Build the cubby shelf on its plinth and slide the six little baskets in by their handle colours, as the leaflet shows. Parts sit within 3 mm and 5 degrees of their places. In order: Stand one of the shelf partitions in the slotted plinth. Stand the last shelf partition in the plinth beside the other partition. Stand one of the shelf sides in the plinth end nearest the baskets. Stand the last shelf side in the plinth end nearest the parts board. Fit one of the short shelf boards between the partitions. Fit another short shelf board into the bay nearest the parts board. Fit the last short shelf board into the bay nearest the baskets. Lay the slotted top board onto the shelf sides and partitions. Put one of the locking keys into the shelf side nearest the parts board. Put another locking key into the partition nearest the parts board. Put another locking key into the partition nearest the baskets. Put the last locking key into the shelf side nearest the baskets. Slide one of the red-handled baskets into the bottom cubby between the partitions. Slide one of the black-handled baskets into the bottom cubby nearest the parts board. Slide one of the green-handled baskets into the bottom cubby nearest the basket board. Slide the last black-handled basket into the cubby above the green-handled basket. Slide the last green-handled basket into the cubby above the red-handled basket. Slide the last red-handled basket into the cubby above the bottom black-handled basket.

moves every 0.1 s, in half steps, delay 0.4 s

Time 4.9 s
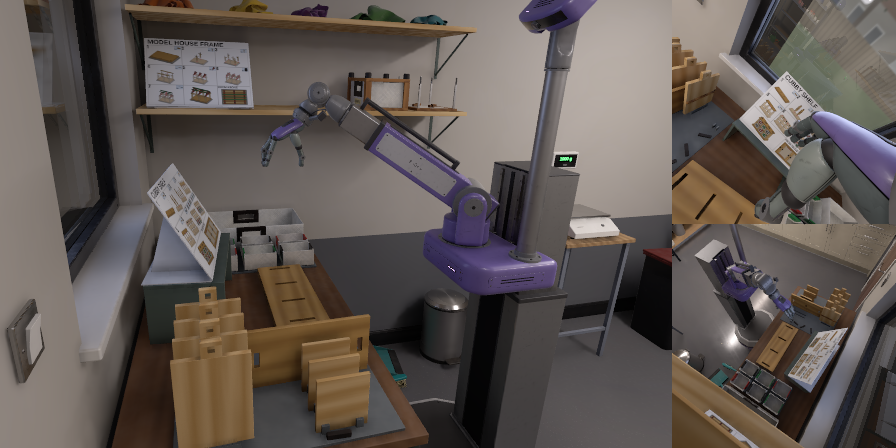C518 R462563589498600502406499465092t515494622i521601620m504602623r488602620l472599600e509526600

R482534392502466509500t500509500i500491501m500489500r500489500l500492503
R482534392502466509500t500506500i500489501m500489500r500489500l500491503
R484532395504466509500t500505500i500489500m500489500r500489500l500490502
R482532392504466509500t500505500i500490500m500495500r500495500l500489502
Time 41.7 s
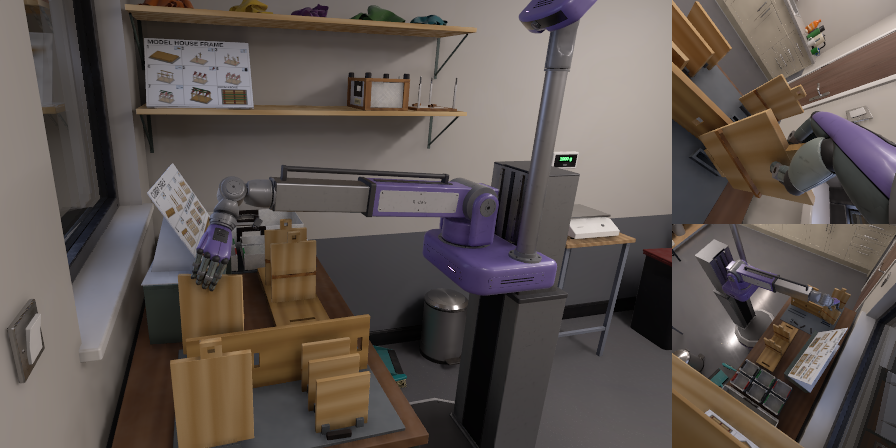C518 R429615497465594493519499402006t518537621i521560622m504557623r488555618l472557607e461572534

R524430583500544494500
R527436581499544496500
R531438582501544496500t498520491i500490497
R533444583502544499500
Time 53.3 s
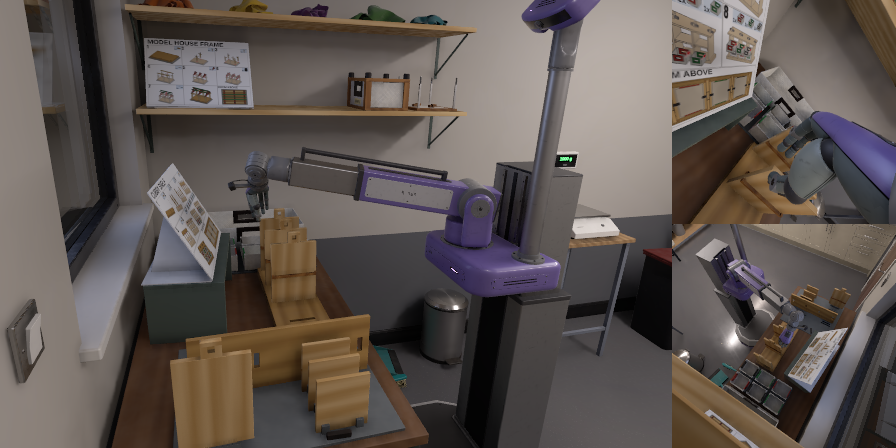C518 R438612613513599510465495593030t515525622i521570623m504570623r488570619l472572608e469567584

B492565500
B492568500
B492569500
B493570500
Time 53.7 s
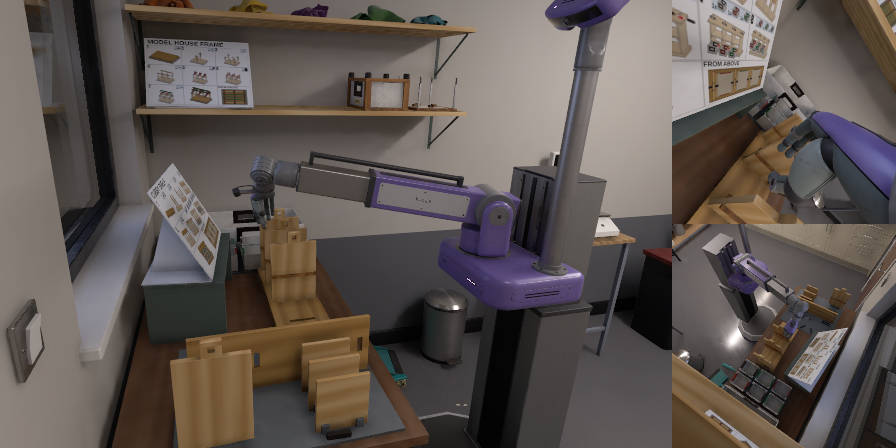C518 R445612593513599510465495593030t515525622i521570623m504570623r488570619l472572608e476567566

B493569500
B493566500
B493560500
B494555500
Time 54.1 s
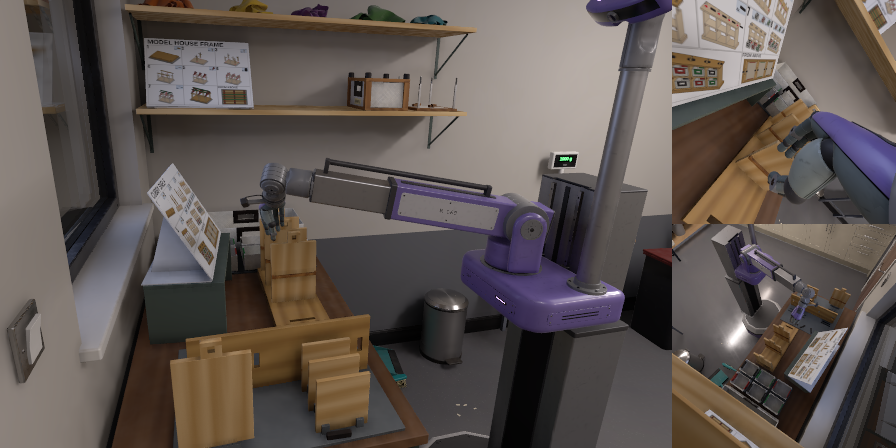C518 R456612566513599510465495593030t515525622i521570623m504570623r488570619l472572608e487567540

R501500504 B494549500
B495541500
B497532500
B498523500
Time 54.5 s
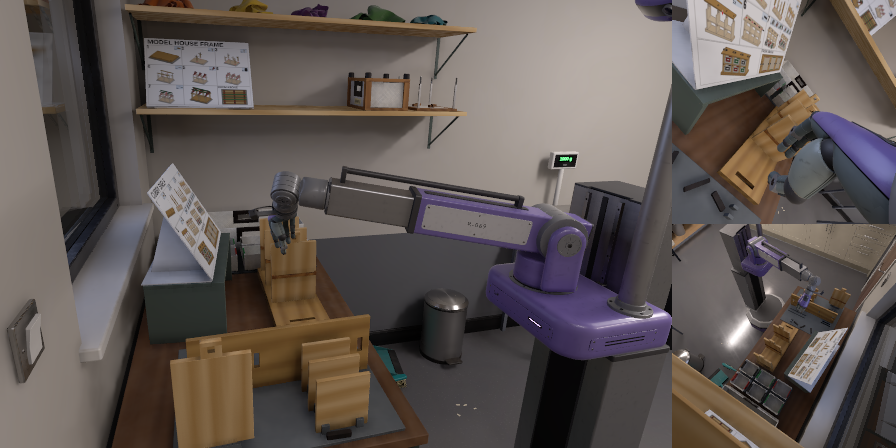C518 R467612541513599510465495593030t515525622i521570623m504570623r488570619l472572608e497567514

B499512500
hold
hold
hold
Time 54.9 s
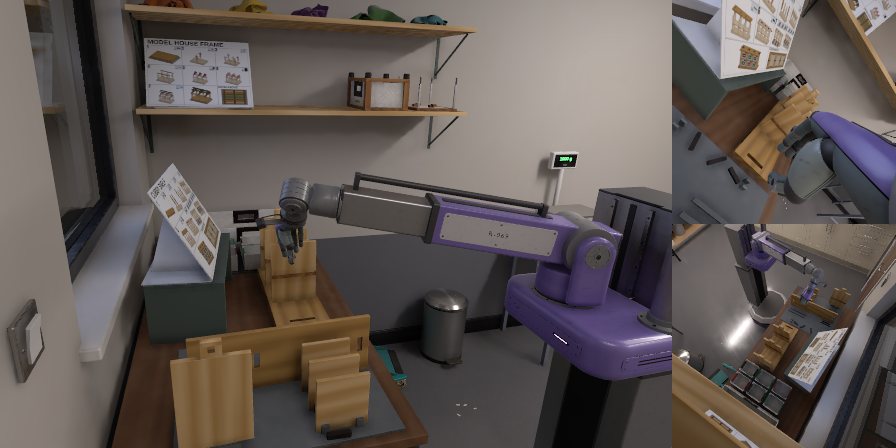C518 R473612525513599510465495593030t515525622i521570623m504570623r488570619l472572608e504567497

hold
R494498474499500506500
R485496447498502510500
R475496419495502513500
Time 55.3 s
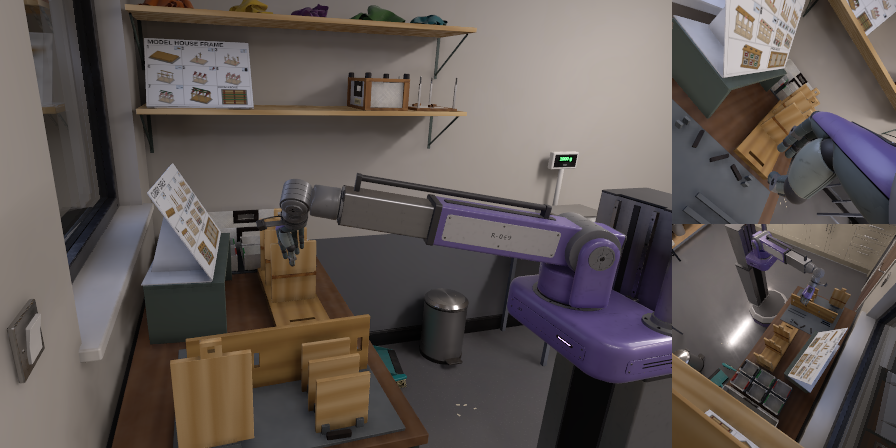C518 R473612524513599510465495593030t515525622i521570623m504570623r488570619l472572608e505567494

R471496404494502517500
R469496397493502519500
R469494397493502519500
R468494399491502518500
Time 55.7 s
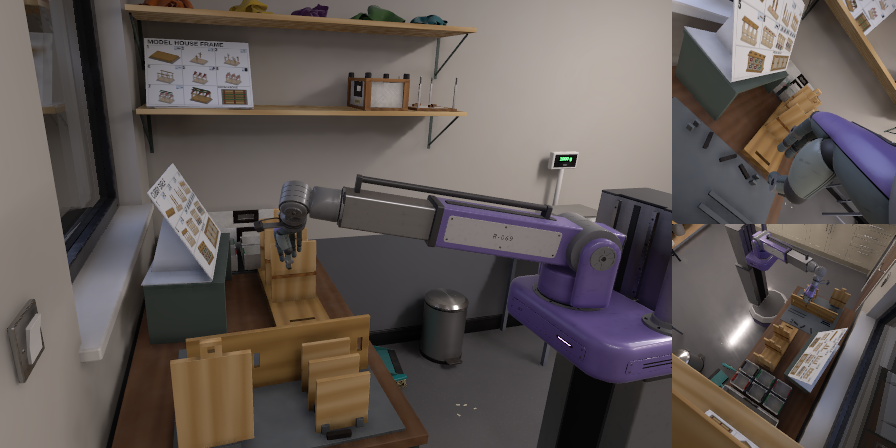C518 R471612517509599509466495594030t515525622i521570623m504570623r488570619l472572608e505567490

R468496399491500518500
R467496396491500518500
R467494396491502518500
R469494397491502518500
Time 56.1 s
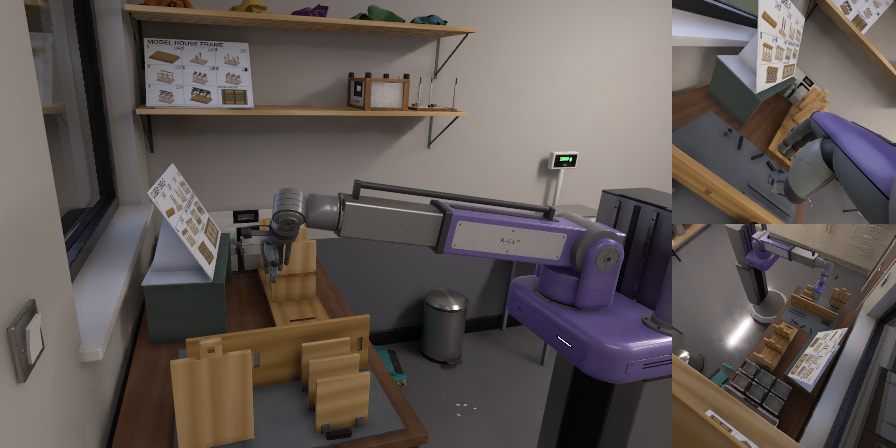C518 R464611496496600504468495594030t515525622i521570623m504570623r488570619l472572608e503566474

R469496397491502518500
R469496397491502518500
R466496398491502518500
R468496401492500516500
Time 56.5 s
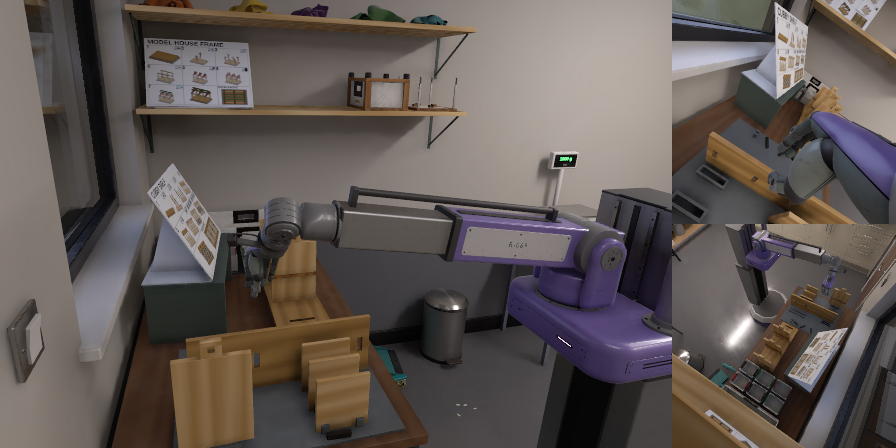C518 R457611474483599499469496595030t515525622i521570623m504570623r488570619l472572608e501566458

R471498404490500514500
R477506422493500513500
R485512447494500509500
R492508475
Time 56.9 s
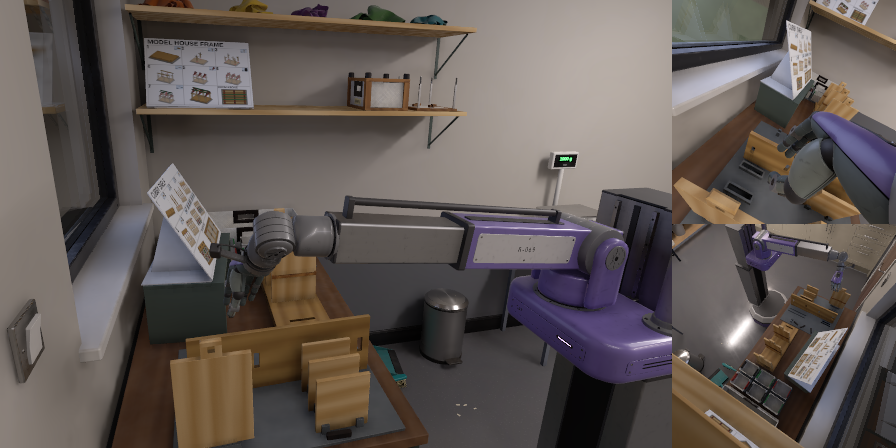C518 R449610452471596494471498596030t515525622i521570623m504570623r488570619l472572608e499567441

hold
hold
hold
hold
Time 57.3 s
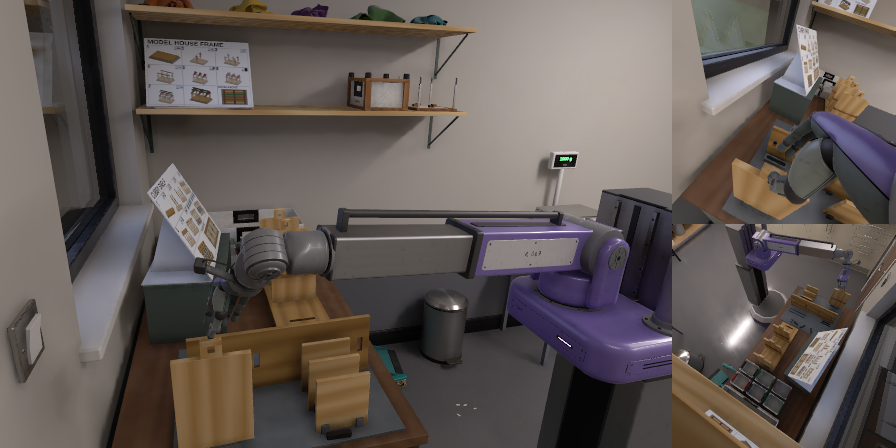C518 R444612437464593489471500596030t515525622i521570623m504570623r488570619l472572608e497569428

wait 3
R501524504
R501554504
R501578504
R501580504t500502500i500499500m500498500r500499500l500501500
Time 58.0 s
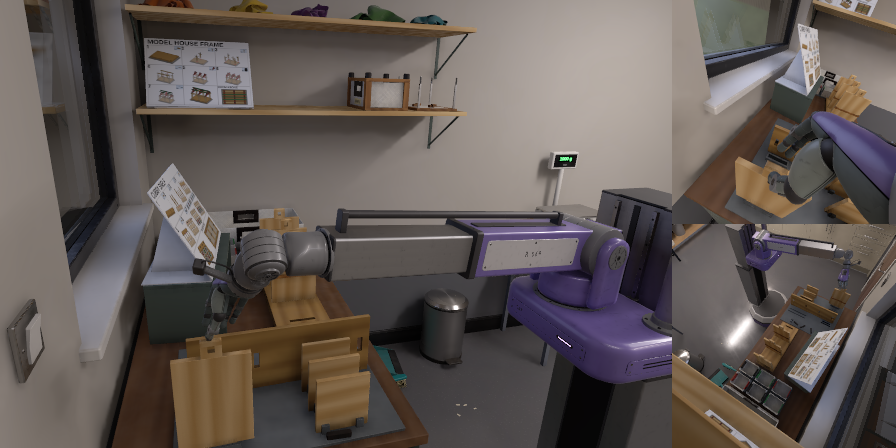C518 R444612437464593489471500596030t515525622i521570623m504570623r488570619l472572608e496569427

R503572505500502500500t500506500i500496500m500495500r500496500l500498500
R503556505
R501530502t500505500i500496500m500495500r500496500l500497500
Rt500504500i500496500m500495500r500496500l500497500
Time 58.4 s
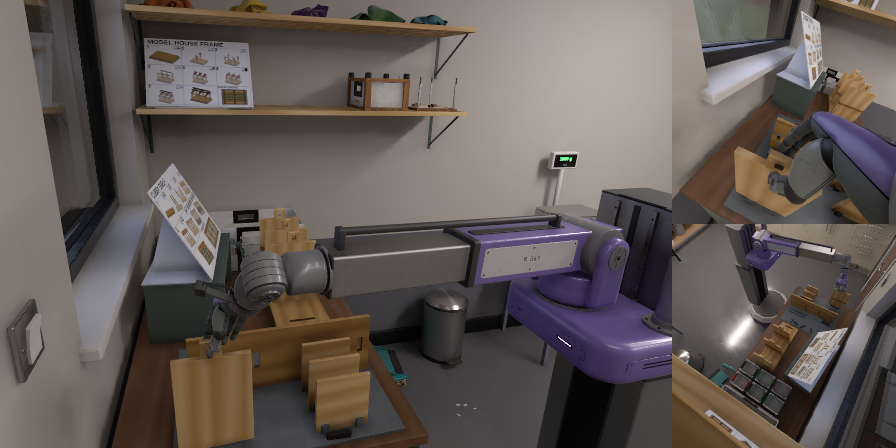C518 R444624437464593489471500596030t515525622i521570623m504570623r488570619l472572608e496577427

Rt500504500i500496500m500495500r500496500l500497500
Rt500504500i500495499m500495500r500496500l500497500
Rt500504500i500495499m500495500r500496500l500496500
Rt500504500m500495500r500496500l500494500
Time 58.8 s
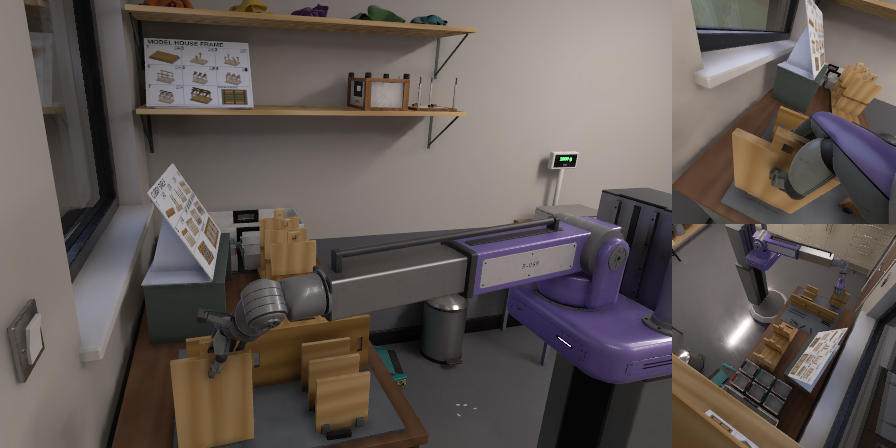C518 R444634437464593489472500596019t515531622i521565623m504564623r488566619l472570608e496588427

Rt500499500i500499500m500500499r500496500l500493500
Rm500501499r500496500l500493500
Rr500495500l500493499
Ri500497499r500501500l500494499
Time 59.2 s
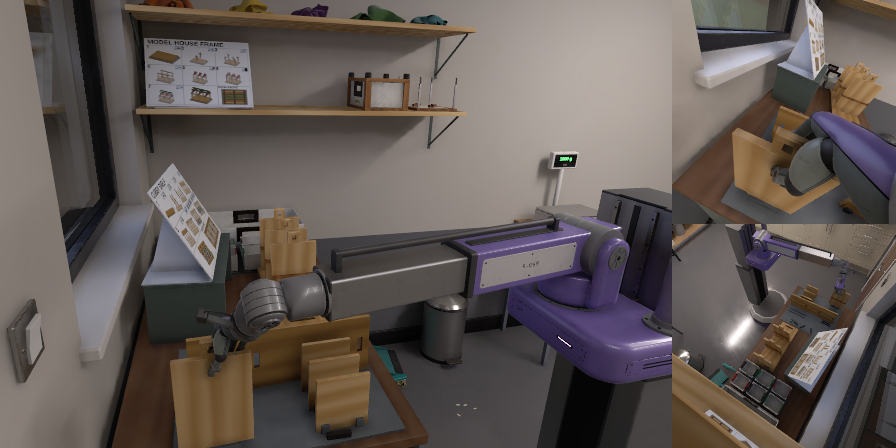C518 R444634437464593489472500596010t515534622i521560622m504559623r488560619l472565608e496588427

Ri500496499
Rr500502500l501503500
Ri500502500
Rt501508498i500505501m500499500r500499500
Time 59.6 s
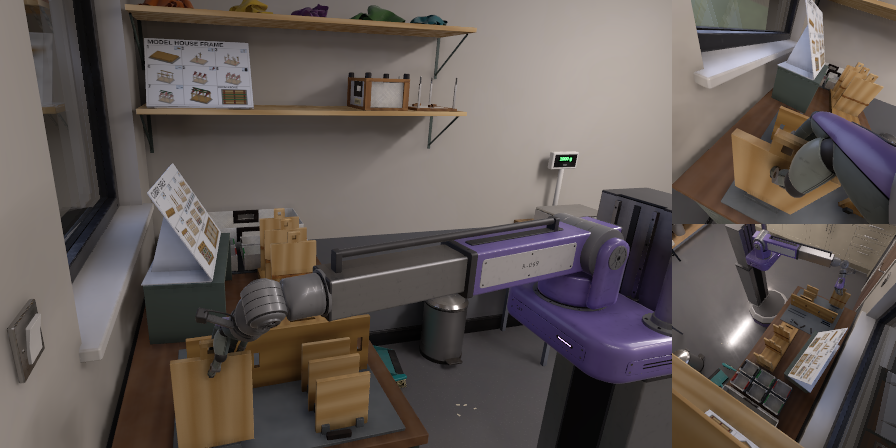C518 R444634437464593489472500596012t515532623i521559622m504559623r488557620l472556607e496588427

Rt502516495i500499500m500497499r500498499l500503500
R501486502t502522491i500493498m500495498r500496499
R501464502t502521491i500491498m500493497r500495498l500503500
R504440509i499490497m500492497
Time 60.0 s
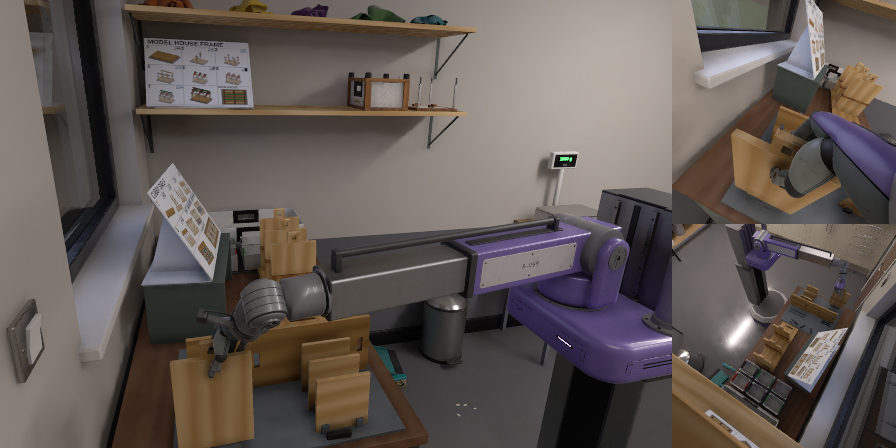C518 R444634437464593489472500596011t515532622i521558622m504559623r488559620l473558607e496588427

R509422521l500502500
R514418543l500503500
R522420568498498500500i500489497r501498500
R525426587r501499500
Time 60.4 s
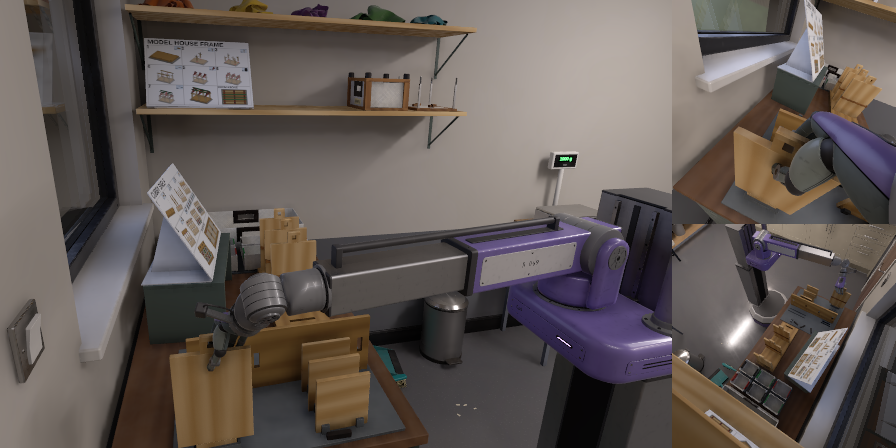C518 R444630437464593489472500596007t515537621i521559622m504559623r487559620l473561607e496586427

R528430594498496501500
R528432594498496501500t501520491r500498499l500502500
R530432594
R530432594498498501500
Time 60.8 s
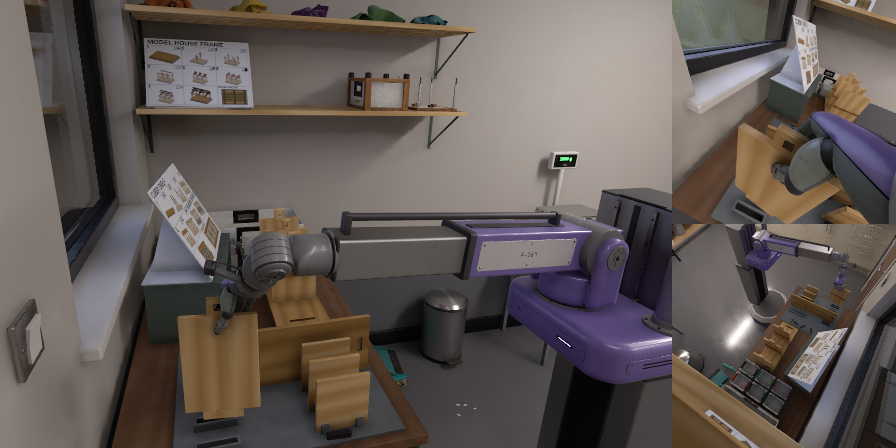C518 R447614447465593488471501596007t516537621i520560622m503558623r488556619l473564607e499572434

R529436596
R531442599498498500500
R533450604498498500500
R534466608
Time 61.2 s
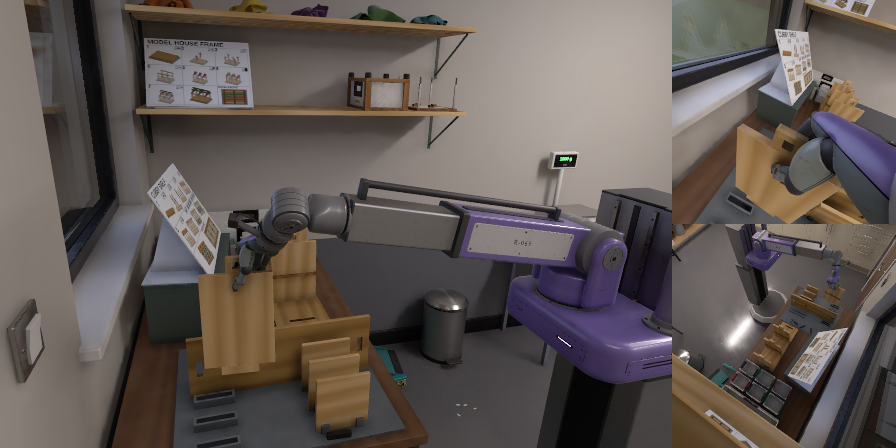C518 R452600466464592486469502595006t516537622i520559622m503558623r488556619l473566607e505561452

R534484610500498502500t500520491m501493497r500499500
R534500610502496500500
R534514610
R534528610504498501500
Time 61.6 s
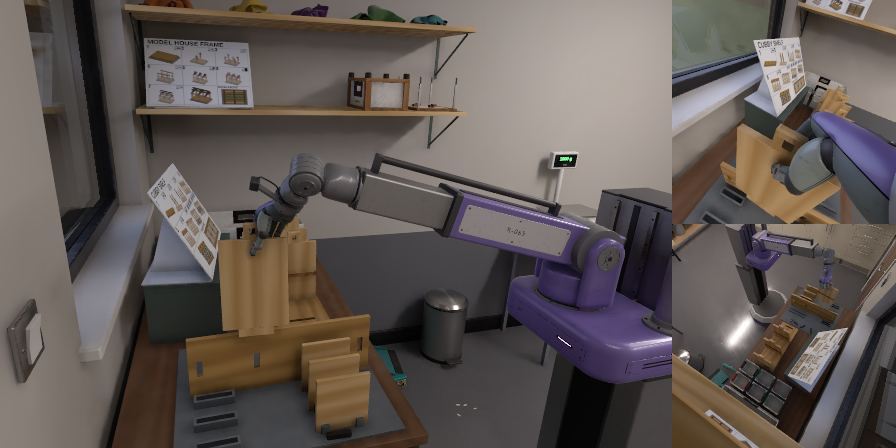C518 R458590486465592484467504594006t516537622i520559622m503558623r488556619l473566607e511551471

R533538605
R531544603504498501500
R531548599
R531552599504500501500
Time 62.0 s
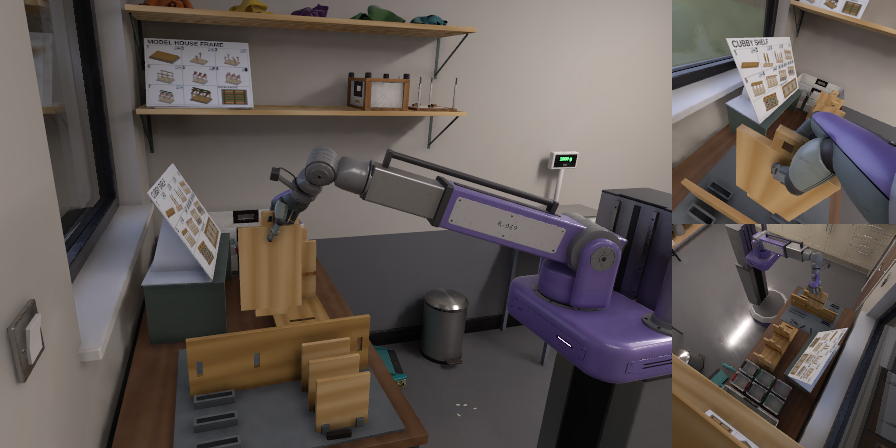C518 R464591509465592484465503594007t516537622i520559622m504558623r487557619l473566607e518551490

R531554597504500501500t499519491r500497499
R531554597506500501500
R533554597
R532554595504500501500
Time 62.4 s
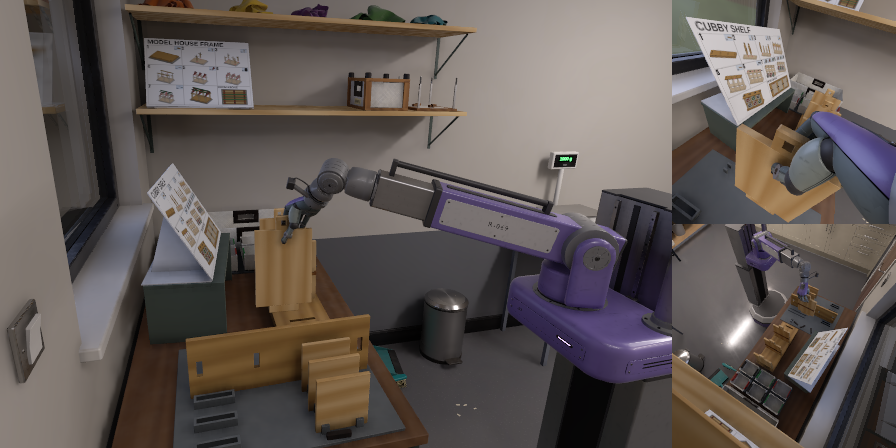C518 R470601530464592485464502593007t516537622i520559622m504558623r487557619l473566607e525560507

R530558592
R524558574504500501500
R516554550
R508540525
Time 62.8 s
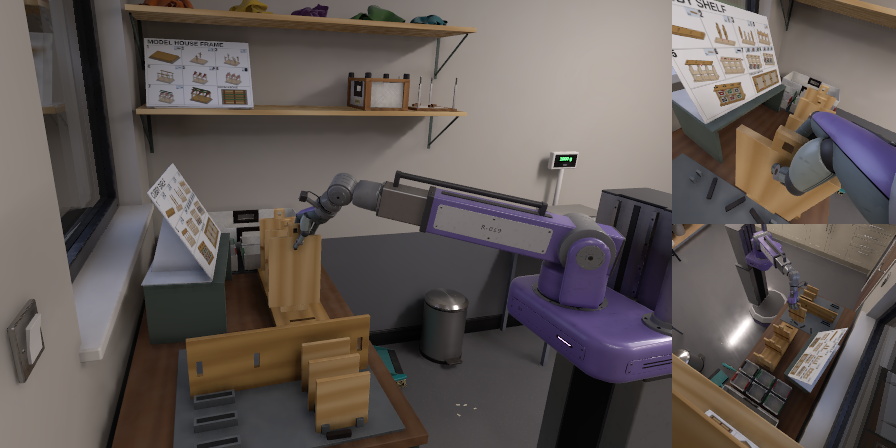C518 R476613550464592487463499593007t515537622i520559622m504558623r487556619l473566607e531570523

R502524507
R502510500
hold
hold
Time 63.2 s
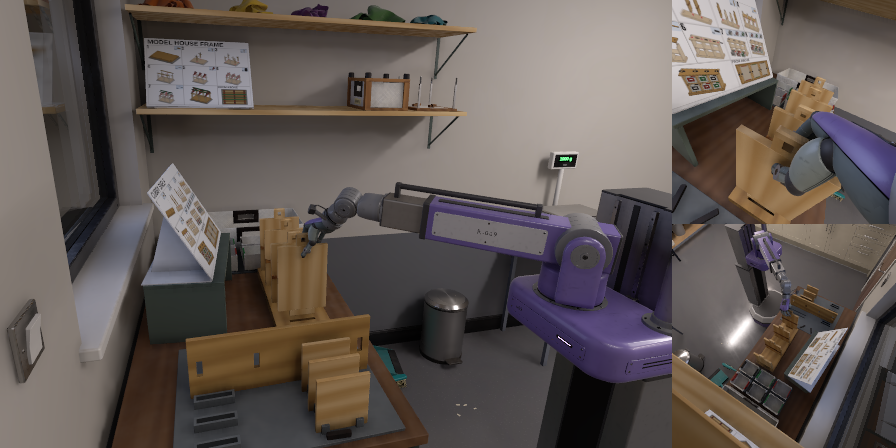C518 R480625563463592488463497593007t515537622i520559622m504558623r487556619l473566607e535580535

hold
hold
hold
R503498497
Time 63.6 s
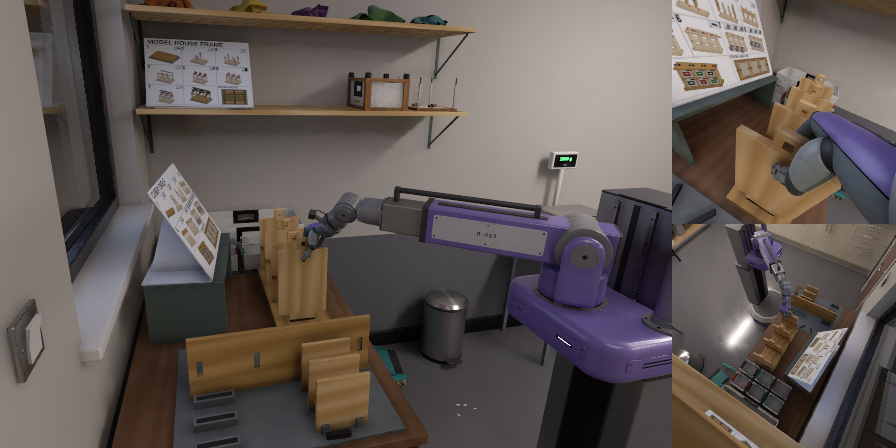C518 R480627564463592489463497593007t515537622i520559622m504558623r487556619l473566607e535584536

hold
hold
hold
hold
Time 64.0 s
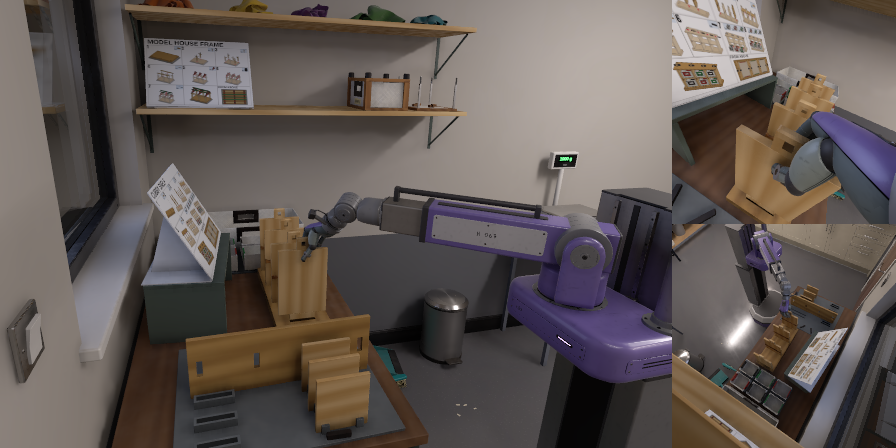C518 R480627564463592489463497593007t515537622i520559622m504558623r487556619l473566607e535584536

R502498500
R503500503
R503504503
R501508502
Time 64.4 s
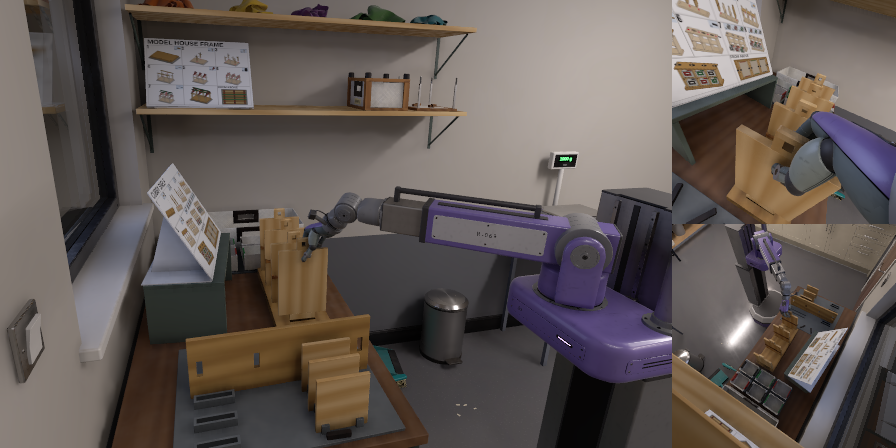C518 R480627563463592489463497593007t515537622i520559622m504558623r487556619l473566607e535584535

R500510500
R502510500
R502510499
R500510498t498519491
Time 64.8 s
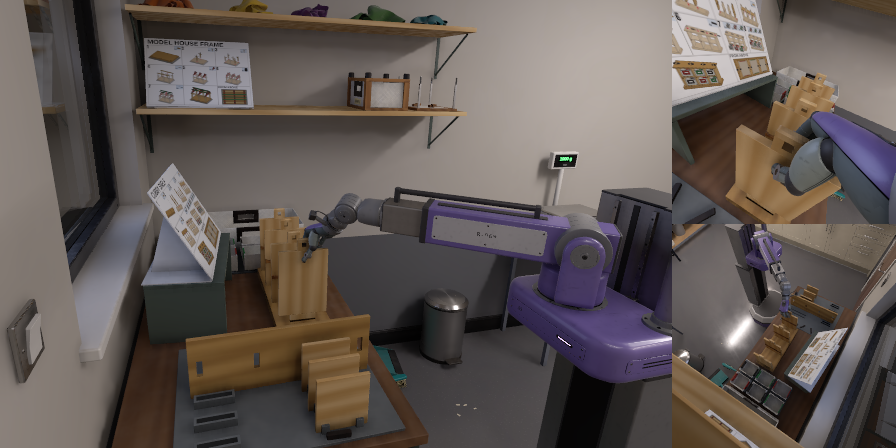C518 R480628564463592489463497593007t515537622i520559622m504558623r487556619l473566607e535584536

R501508496502500499500
R501508496
R501508496502498500500
R499508496502498500500
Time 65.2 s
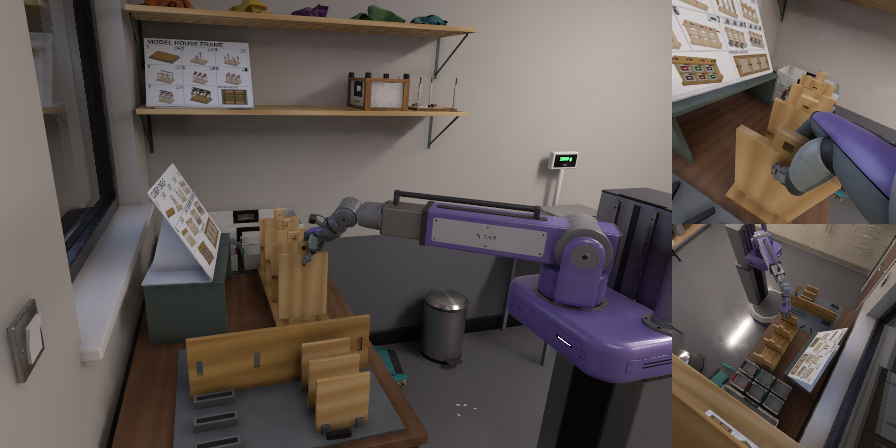C518 R480631564463592489463497593007t515537622i520559622m504558623r487556619l473566607e535586536

R500504498
hold
hold
R502498499
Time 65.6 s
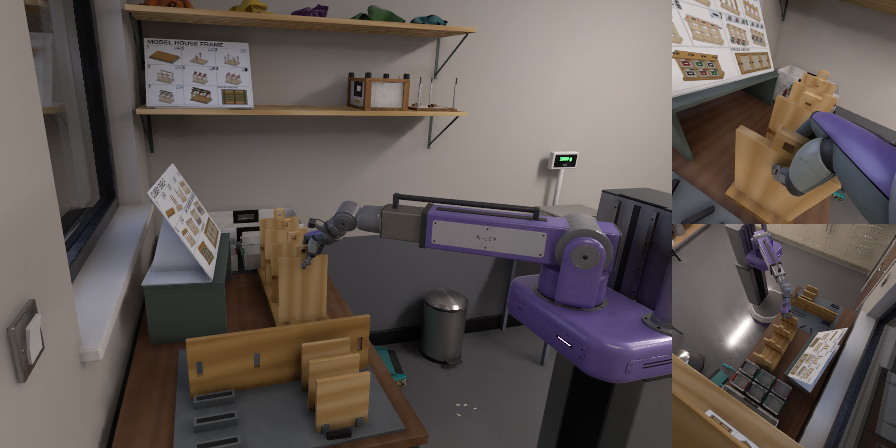C518 R480633563464593490463496593007t515536621i520559622m504558623r487556619l473566607e535588535

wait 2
Rt499516494i500492498m501494497r501498499
Rt500506498i500497499m500498499r500499500
Rt500499500i500501500m500501500r500501500
Rl500501500
Ri500501500m500501500r500501500l500502500
Rt499500500i500501500m500501500r500502500l500502500
Rt500498500i500503501m500503500r500503500l500503500
Rt500493500i500507501m500507500r500508500l500506500
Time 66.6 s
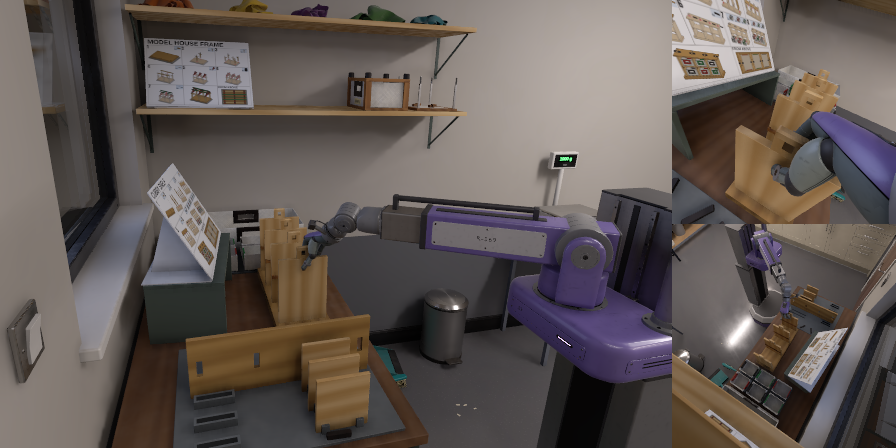C518 R480633563464593490463495593010t515535622i520560622m504559623r487557619l473566607e535589534

Rt500491500i500509501m500510500r500508500l501507500
Ri500506500r500509500l500507500
Rl500503500
hold
Rl500498500
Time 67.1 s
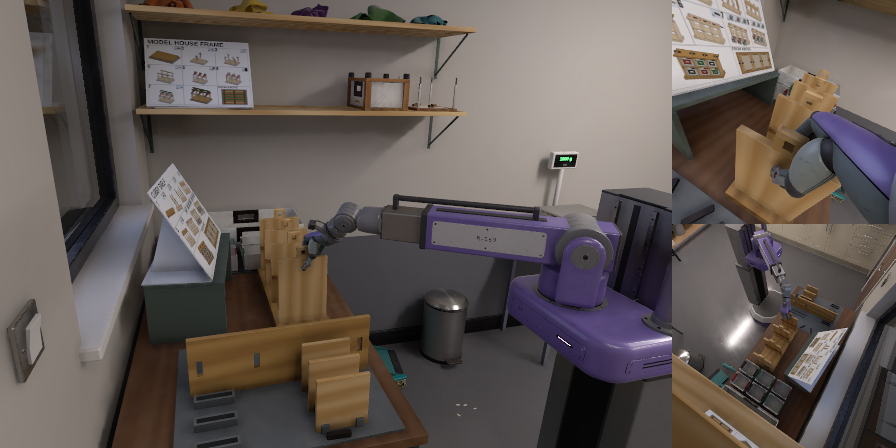C518 R480633563464593490462495593016t515532622i521564623m504562623r487561619l473570607e535589534

Rl500498500
R500486500l500497500
R500460500
R500434500
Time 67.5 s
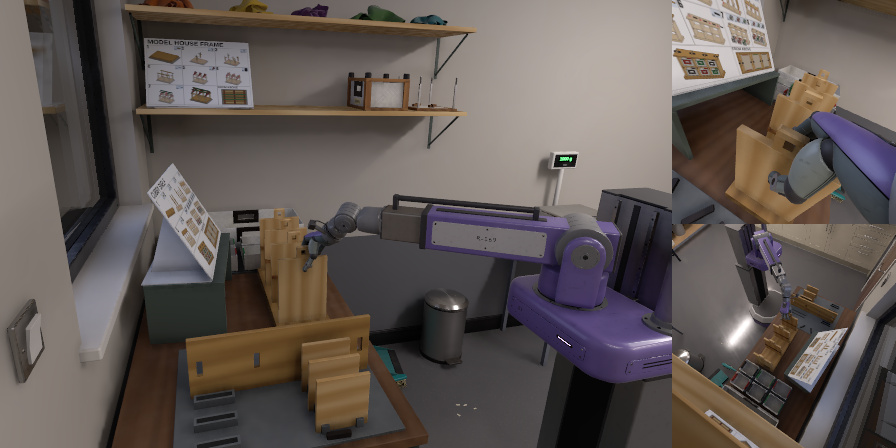C518 R480633563464593490462495593029t515525622i521569623m504570623r487570619l473576607e535589534

R502418500
R504414493t500503500i500497500m500497500r500497500l500496500
R507418479500500498500t501505499i500498500m500499500
R512438453501500494500t500501500i500499500r500499500
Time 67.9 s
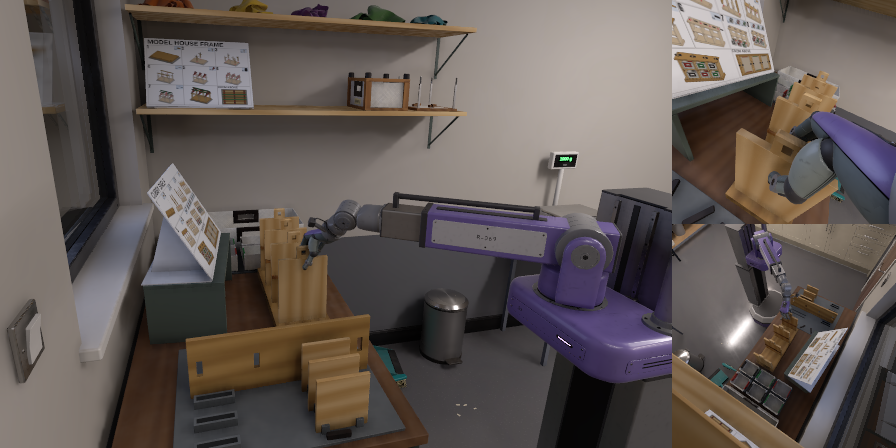C518 R480630563464593490463495593030t515525622i521570623m504570623r487570619l473573607e535586535

R520472422502502492500t500502500i500499500m500499500r500499500
R523504403502502490500t501509497i500494499m500497499
R525524395501502488500t500501500i500499500m500499500
R522536396500502485500t500498501m500499500
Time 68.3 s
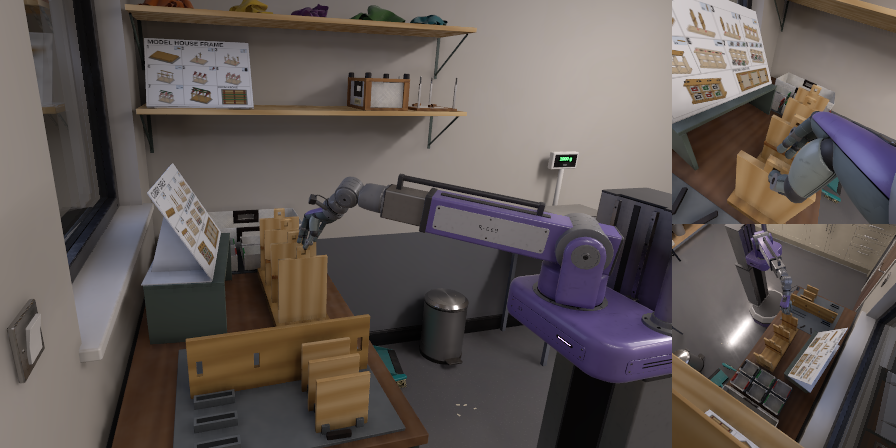C518 R480614561464593490463495593026t515527622i521568623m504568623r487568619l473570607e535573533

R522542398500502485500
R521544402501502488500
R521544400501502488500r500501500
R519542400502502486500
